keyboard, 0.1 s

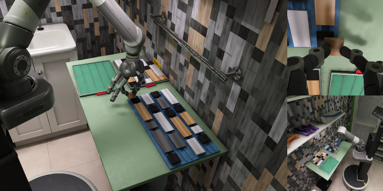R -38 744 984, -5 100 -3, -91 -6 -40, 17, tips 0 -21 176, 30 100 174, 0 19 178, -30 100 174. Base. Camera 818, 2 62 79, 100 -3 0

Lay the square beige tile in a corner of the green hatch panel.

> a13 w19 e1 x15
